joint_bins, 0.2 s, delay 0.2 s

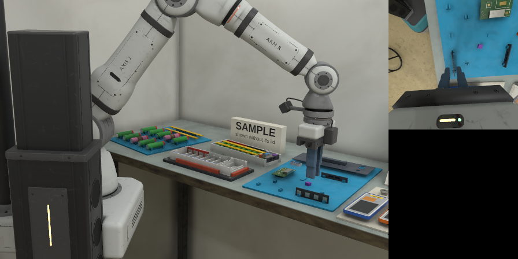R joints 94 30 94 0 56 -151, 20 -558 896, 0 1 -100, 84 -55 -1, 16. Torso joints 400. Camera -1035 -352 1257, 97 7 -25, 8 -100 1

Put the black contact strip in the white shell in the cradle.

128 128 128 128 128 128 37 128
